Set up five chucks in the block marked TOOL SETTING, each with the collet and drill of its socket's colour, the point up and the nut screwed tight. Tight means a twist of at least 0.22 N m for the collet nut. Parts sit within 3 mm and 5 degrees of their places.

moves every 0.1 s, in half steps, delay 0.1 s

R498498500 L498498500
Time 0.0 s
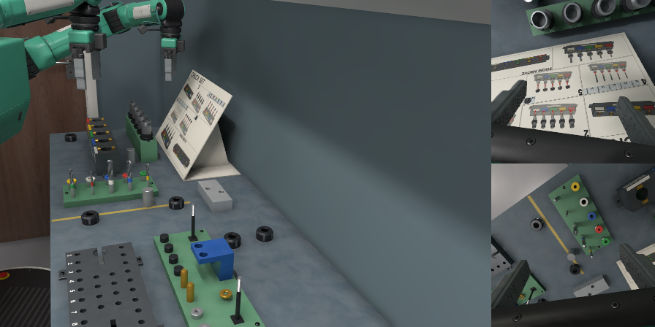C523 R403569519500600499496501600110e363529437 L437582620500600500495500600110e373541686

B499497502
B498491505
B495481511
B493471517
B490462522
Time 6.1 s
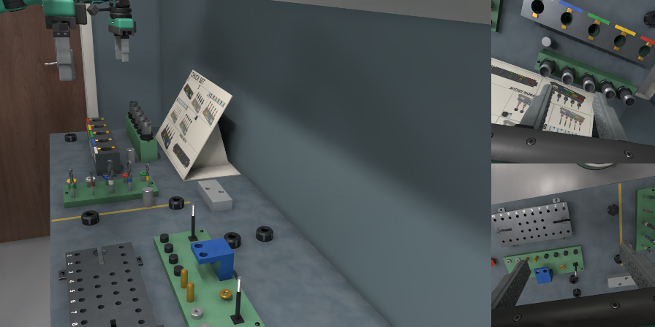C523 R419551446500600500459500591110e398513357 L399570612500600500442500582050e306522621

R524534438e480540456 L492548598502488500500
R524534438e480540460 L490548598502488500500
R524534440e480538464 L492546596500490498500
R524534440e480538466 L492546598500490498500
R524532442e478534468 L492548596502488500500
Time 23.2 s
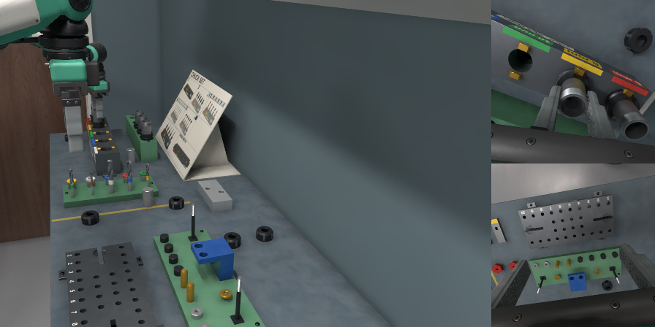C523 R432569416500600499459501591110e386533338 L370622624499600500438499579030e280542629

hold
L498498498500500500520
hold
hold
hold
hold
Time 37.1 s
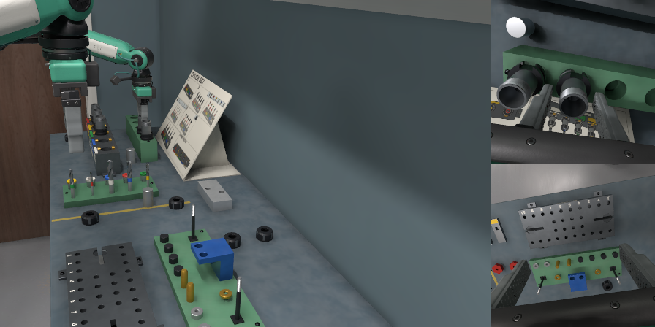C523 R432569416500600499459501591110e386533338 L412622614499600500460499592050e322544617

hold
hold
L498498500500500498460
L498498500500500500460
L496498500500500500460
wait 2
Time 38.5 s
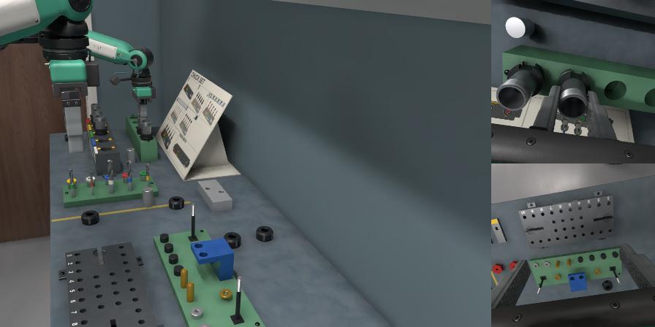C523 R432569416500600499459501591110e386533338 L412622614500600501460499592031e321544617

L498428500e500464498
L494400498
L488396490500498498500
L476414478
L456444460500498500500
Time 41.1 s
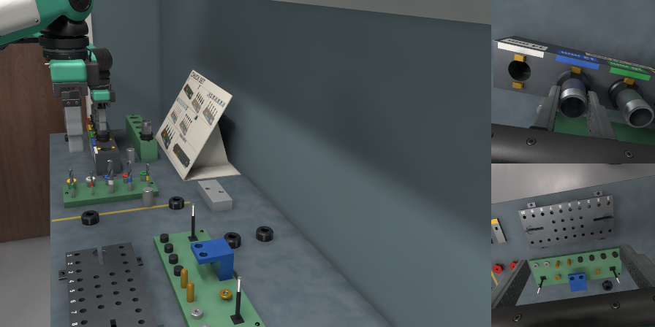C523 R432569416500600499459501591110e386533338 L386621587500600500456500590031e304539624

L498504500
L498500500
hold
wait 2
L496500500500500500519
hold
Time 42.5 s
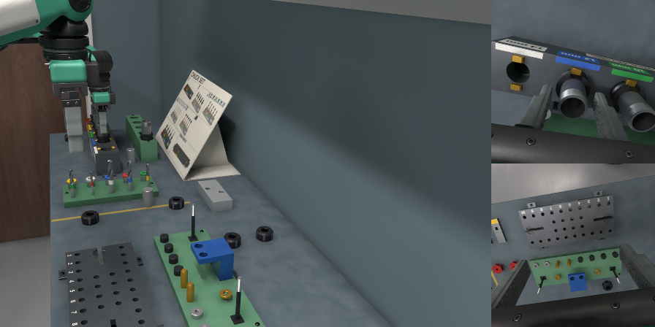C523 R432569416500600499459501591110e386533338 L386622587500600500456500590050e304540625

L506436502500502500500
L524434508
L548448518500502500500
L574468526e556484476
L590484532500502500500
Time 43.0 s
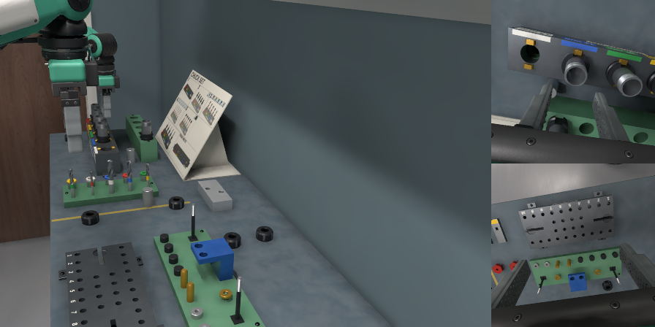C523 R432568416500600499459501591110e386533338 L391608590500600500457500590050e306535623

L596492534500502500500
L590496532500502500500
L572512526
L552536520500502498500
L528558512
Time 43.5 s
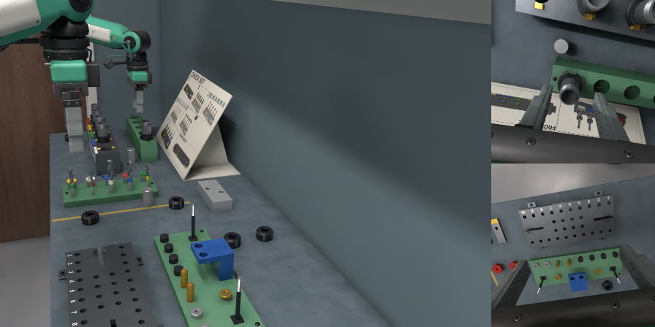C523 R432569416500600499459501591110e386533338 L415607598499600500459500591050e324536615

L510566506
L500556502
L496538502
L498518500
hold
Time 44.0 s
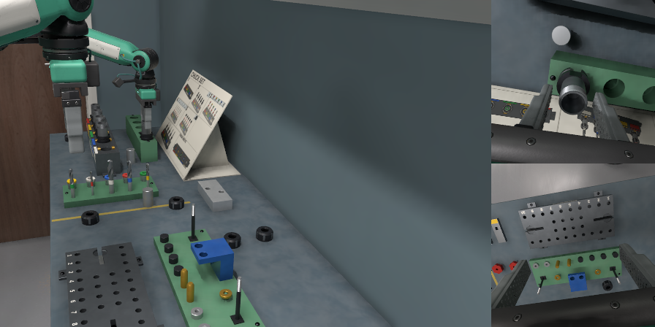C523 R432569416500600499459501591110e386533338 L419621600499600500459500591050e329544613

hold
hold
L496498500500502500460
L496498500500502500460
L498498500500500500464
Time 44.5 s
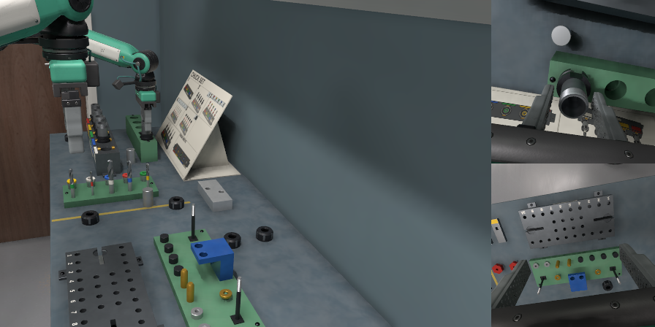C523 R432569416500600499459501591110e386533338 L419622600500600500460500592031e329544613

L498498500
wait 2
L498482500
L498462500e500480498
L498426500e498460498
L494400498
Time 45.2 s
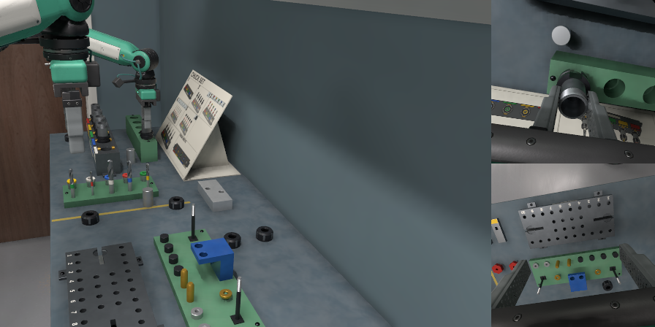C523 R432569416500600499459501591110e386533338 L419619600499600500460500592031e329542613

L486396490
L476414478
L458446454
L442470432
L428486418
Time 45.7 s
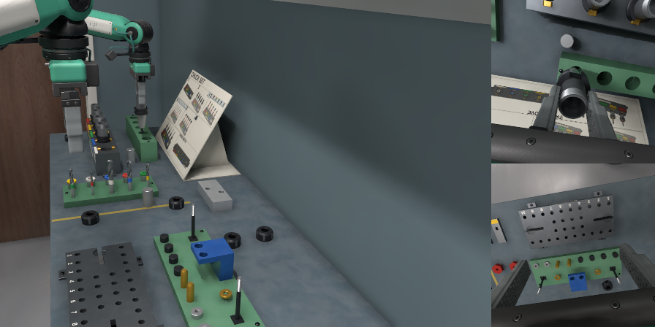C523 R432569416500600499459501591110e386533337 L414598594500600500460500591031e324532615

L424490414500500500500e472482512
L428498420
L438508428
L456536450
L472562470
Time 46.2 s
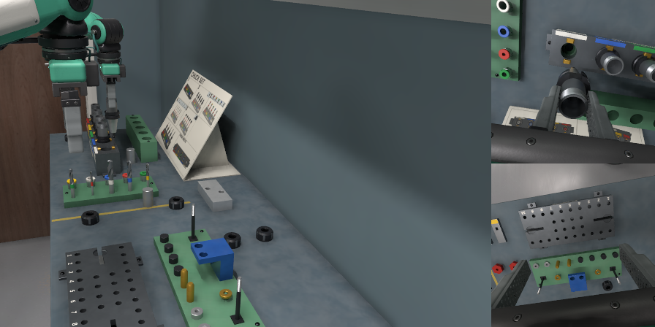C523 R432569415500600499459501591110e386533337 L397598573500600501460499591031e317529618

L486574488
L494568496
L498546498e510520498
L498526500e510510496
L498508500e508504496
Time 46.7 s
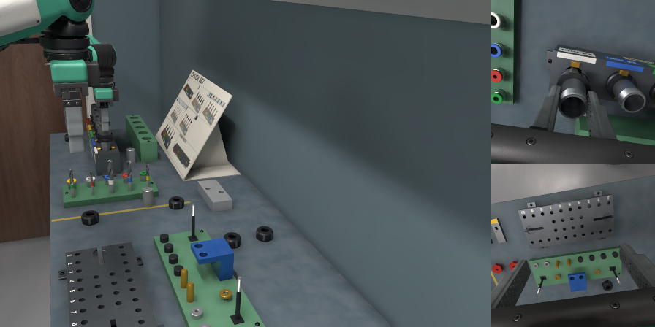C523 R432569416500600499459501591110e386533338 L394615569499600500460500592031e319536618

L496500500e504502498
Le500500500
hold
L496496500
L496502500
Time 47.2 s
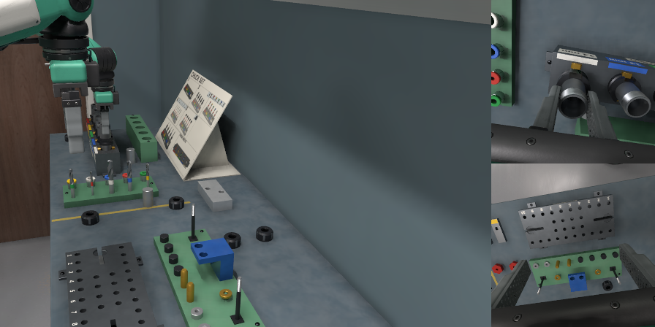C523 R432569416500600499459501591110e386533338 L394617569500600500460500592031e319537618

L494508500
L494510500
L496510502
L498508502
L498506500
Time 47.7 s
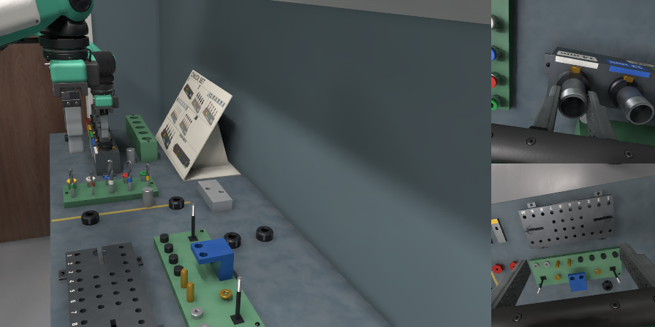C523 R432569416500600499459501591110e386533338 L394620569500600500460500592031e319539618

L496506500
L496508500
hold
hold
L498500500
L498494500
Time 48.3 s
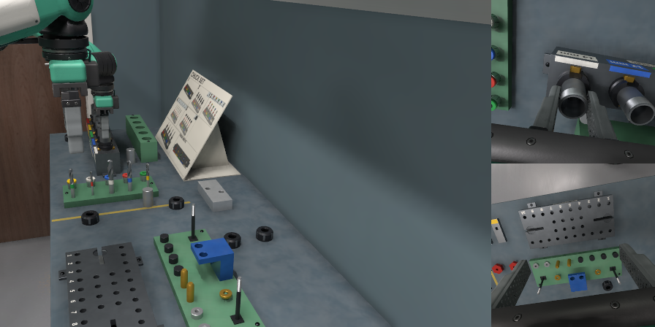C523 R432569416500600499459501591110e386533338 L394620569499600500460500592031e319539618

L498496500
L498500500
L496502500
L498502500
L498500500
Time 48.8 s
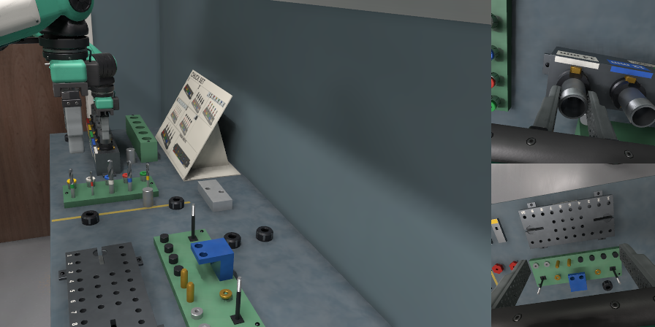C523 R432569416500600499459501591110e386533338 L394621569500600500460500592031e319539618

hold
hold
L496498500500500500511
hold
hold
L498500502
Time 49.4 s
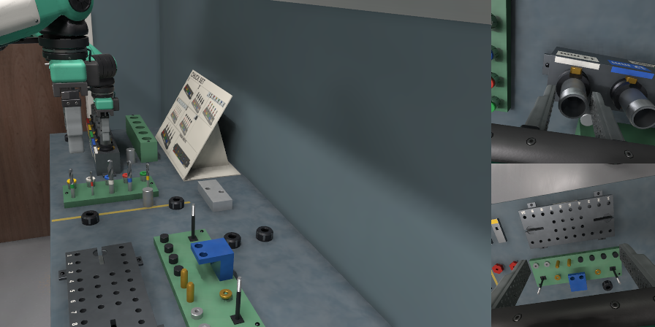C523 R432569416500600499459501591110e386533338 L394622569500600500460500592042e319540618

L498500502
hold
L496494500
L496484500
L498472500
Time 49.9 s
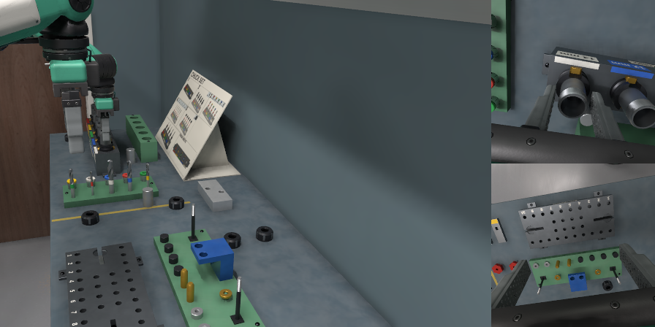C523 R432569416500600499459501591110e386533338 L394621569499600500460500592042e319539618

L500454498500496500500e502476496
L506442492500492500500e504468494
L516456476500492500500
L528484458500492500500
L544512440500492500500
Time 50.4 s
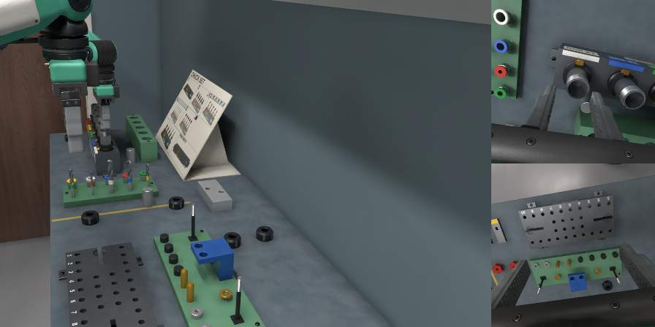C523 R432569416500600499459501591110e386533338 L396611567500600500456500590042e320534617

L552532430500492500500
L556542426500492500500
L554544426500492498500
L550546430500492498500e568526440
L542550440498492498500e558528444
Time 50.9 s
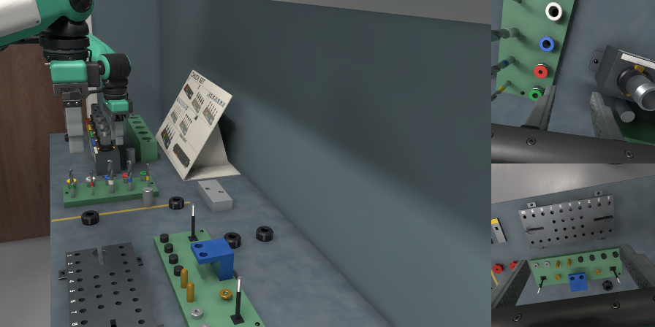C523 R432569415500600499459501591110e386533338 L412620547499600501449499586042e343540601

L528554460498490498500
L514554480500492498500
L504540494
L500524500500498500500
L498512502
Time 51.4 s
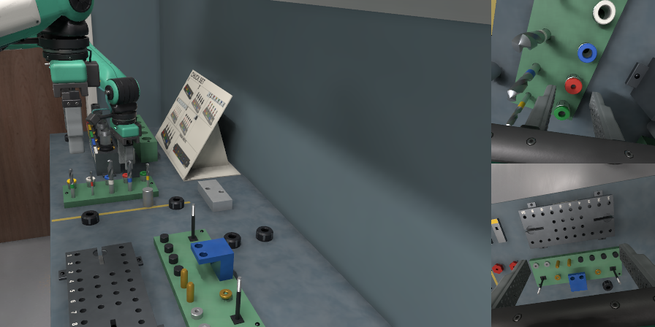C523 R432569416500600499459501591110e386533338 L418633540500600500444499583042e349547595

hold
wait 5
L496498502
hold
L498498502
hold
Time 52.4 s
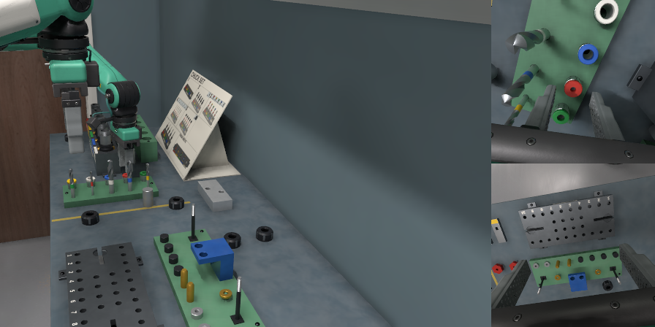C523 R432569416500600499459501591110e386533338 L418634540499600500443499582042e349547595

hold
L496504502
L496512502
L498520502
L498522502
L498518500
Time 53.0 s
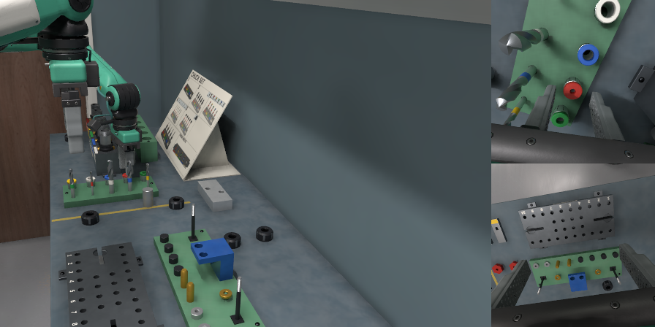C523 R432569416500600499459501591110e386533338 L418637540499600500443499582042e350549594

L498510500
L498504500
hold
hold
hold
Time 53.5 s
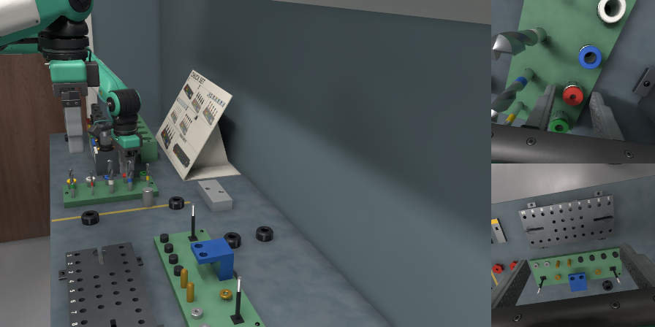C523 R432569416500600499459501591110e386533338 L418640540499600500443499582042e350551594

L498498500500500498460
L498498502500500498460
L496498502500500500466
hold
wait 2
L498482500
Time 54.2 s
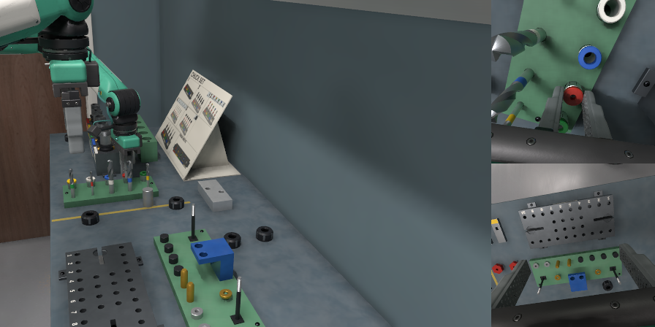C523 R432569415500600499459501591110e386533338 L417640540500600500443499582024e350550594

L498462502
L498430502
L496408502
L496394502
L492394504e488446508
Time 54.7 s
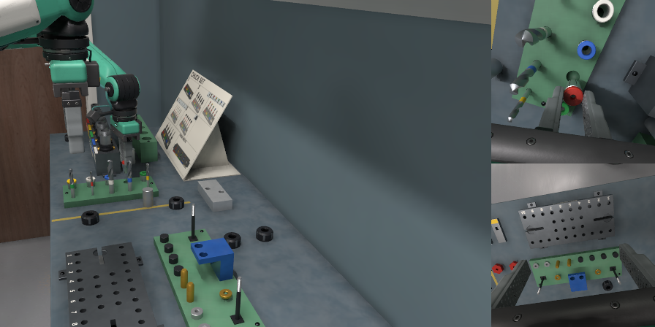C523 R432569416500600499459501591110e386533338 L418624540500600500443500582024e348541597

L484412522e480454516
L476434544e466464530
L462460570e450482546
L452476592e434490558
L446488600e426498560
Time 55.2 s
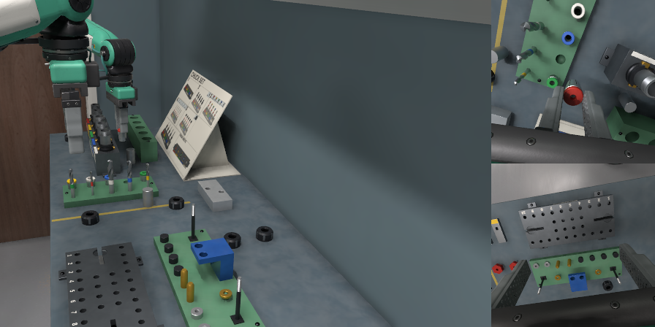C523 R432569415500600499459501591110e386532338 L413607549500600500443500582024e339533603

L446488600e426498554
L446488600e420498552
L446488600e422502546
L446488602e420504542
L444488602e418504538
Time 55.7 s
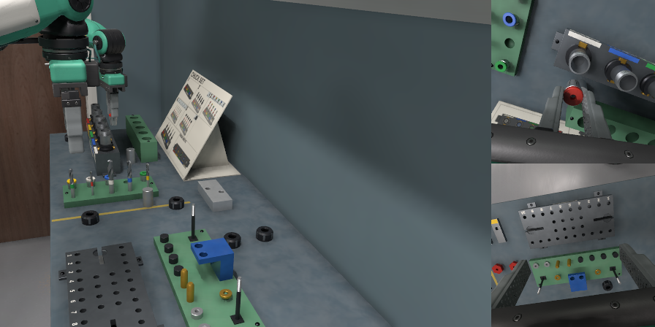C523 R432569415500600499459501591110e386533337 L397604577500600500443500582024e313532620

L446488602e420504532
L446488604e420506528
L446488602e422510524
L446488600e424510520
L444488600502500500500e432506514
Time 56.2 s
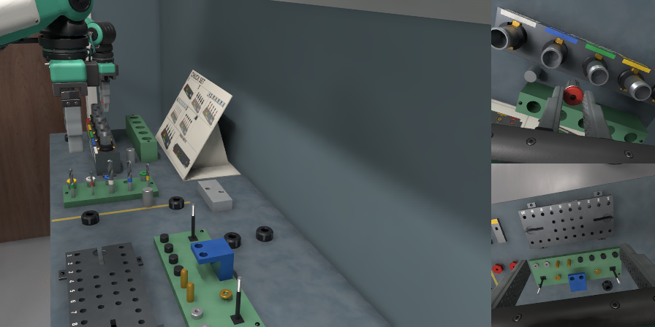C523 R432569416500600499459501591110e386533338 L384601601500600500443500582024e295533626

L446488600
L446488600
L448490598
L450492594
L454500584e462506502
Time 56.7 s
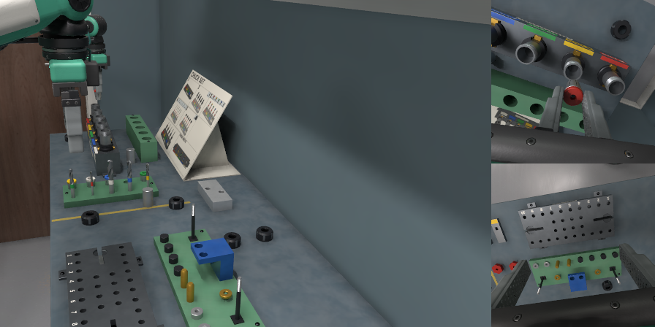C523 R432569416500600499459501591110e386533338 L370599628500600500443500582024e277536629

L464526562
L478550540
L488566520
L496562506
L498546498
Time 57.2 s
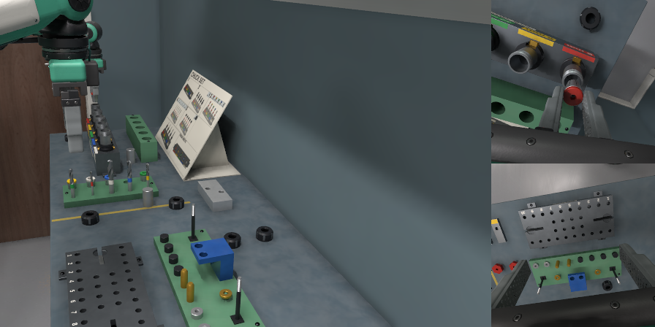C523 R432569416500600499459501591110e386533338 L362608643499600500443499582024e270540629

L498528498500500498500
L498512500
hold
hold
hold
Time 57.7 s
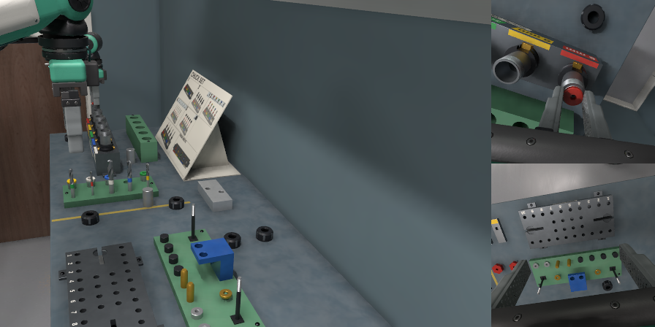C523 R432569416500600499459501591110e386533338 L362615643500600500443500582024e271542630

L498500500500500500518
hold
hold
hold
L498496498
L498494498
